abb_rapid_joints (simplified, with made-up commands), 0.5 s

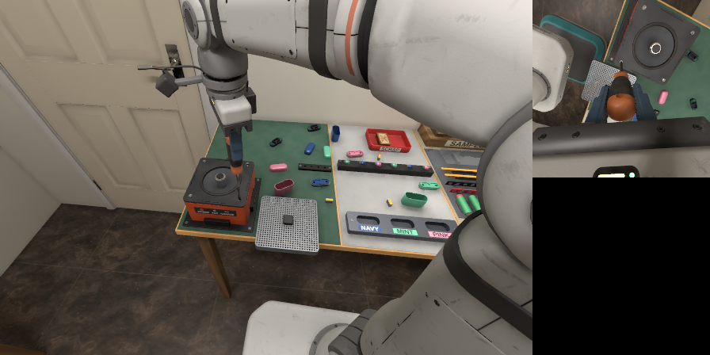R joints -43 -1 102 0 79 104, 350 274 266, 0 0 -100, 87 50 0, 31. Torso joints 352. Base. Head 8 48. Camera 1 161 580, 66 9 -74, 14 -99 0
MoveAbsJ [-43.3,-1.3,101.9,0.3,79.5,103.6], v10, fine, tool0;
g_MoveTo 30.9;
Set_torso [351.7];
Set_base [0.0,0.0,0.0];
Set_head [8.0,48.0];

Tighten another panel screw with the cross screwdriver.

MoveAbsJ [-43.3,-1.0,100.4,0.2,80.5,68.0], v20, fine, tool0;
g_MoveTo 21.6;
